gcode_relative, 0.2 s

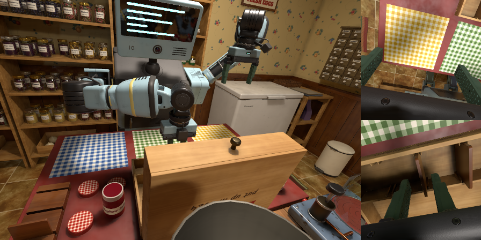R 522 16 91, 0 1 -100, -1 100 1, 32. L 408 287 321, 0 0 -100, 0 -100 0, 110. Base. Camera 978 -168 468, -83 34 -45, 32 94 11

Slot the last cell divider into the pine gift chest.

T1 G91 G1 X2.5 Y-18.5 Z29.7 A-0.2 B0.4 C-2.7 S32.3
